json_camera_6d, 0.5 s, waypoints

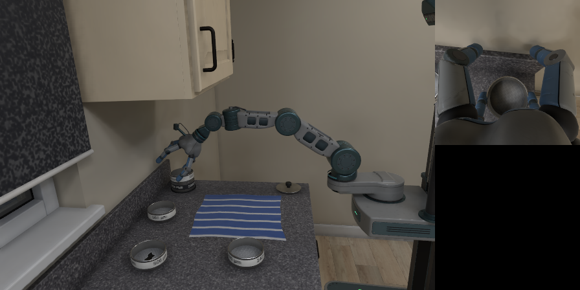R -193 80 1345, -68 67 29, 59 27 77, 135, tips 0 -74 160, 69 0 161, 0 81 158, -81 0 158. Base. Camera 572, -6 -95 -29
{"arm": {"position": [-0.193, 0.080, 1.345], "rotation": [-0.437, -0.692, 0.574, 0.585, 0.266, 0.766], "gripper": 0.135, "thumb": [0.000, -0.074, 0.160], "index": [0.069, 0.000, 0.161], "middle": [0.000, 0.081, 0.158], "ring": [-0.081, 0.000, 0.158]}, "base": [0.000, 0.000, 0.000]}

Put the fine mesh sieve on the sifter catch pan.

{"arm": {"position": [-0.188, 0.081, 1.345], "rotation": [-0.418, -0.702, 0.577, 0.577, 0.286, 0.765], "gripper": 0.121, "thumb": [0.000, -0.074, 0.159], "index": [0.069, 0.000, 0.160], "middle": [0.000, 0.069, 0.160], "ring": [-0.069, 0.000, 0.160]}, "base": [0.000, 0.000, 0.000]}
